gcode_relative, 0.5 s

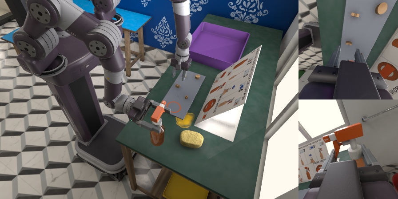R 504 -126 224, 100 1 0, 1 -98 -19, 76. L 422 262 93, 0 0 -100, 100 1 0, 46. Base. Camera 656 -504 814, -31 57 -76, 88 48 0

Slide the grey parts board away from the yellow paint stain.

T1 G91 G1 X0.0 Y0.0 Z0.0 A0.0 B0.0 C0.0 S74.0
T2 G91 G1 X3.1 Y0.2 Z-63.7 A0.0 B0.0 C-0.5 S46.1
